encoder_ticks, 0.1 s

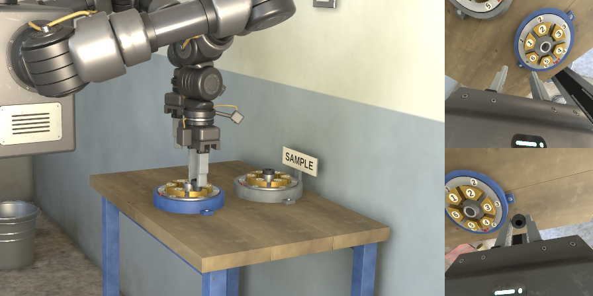R joints 110 20 -117 127 -63 4 17, 411 -156 89, 0 0 -100, -6 -100 0, 28. L joints 109 3 -108 100 -70 16 122, 480 25 129, 1 0 -100, -90 -44 -1, 47. Torso joints 677. Base. Camera -367 -1484 500, 52 83 -22, 85 -53 3
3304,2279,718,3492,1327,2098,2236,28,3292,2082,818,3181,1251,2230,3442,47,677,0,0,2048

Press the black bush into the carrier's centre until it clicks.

3305,2193,745,3400,1327,2146,2244,23,3337,2178,790,3287,1273,2239,3443,87,677,0,0,2048
